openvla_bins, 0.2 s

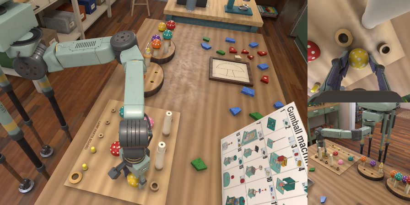R -62 249 678, -5 70 71, 67 55 -49, 54. Base. Camera 689, 5 -70 -71

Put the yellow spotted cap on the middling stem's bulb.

128 127 126 128 128 128 103 128 128 128
